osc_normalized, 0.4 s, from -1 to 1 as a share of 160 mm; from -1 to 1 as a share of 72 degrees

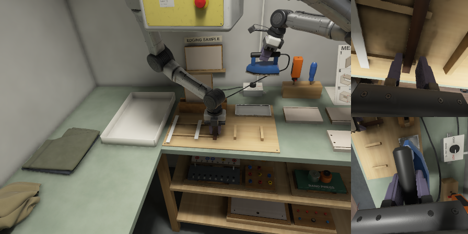R 316 -200 305, -8 34 -94, 98 22 0, 25. L 60 -42 37, 0 0 -100, 22 -98 0, 28. Base. Camera -798 -334 778, 70 41 -58, 42 -90 -13

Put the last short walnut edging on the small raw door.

[0.000, 0.000, 0.000, 0.000, 0.000, 0.000, 1.00, -0.002, 0.002, -0.078, 0.000, 0.000, 0.000, 0.41, 0.000, 0.000, 0.000]
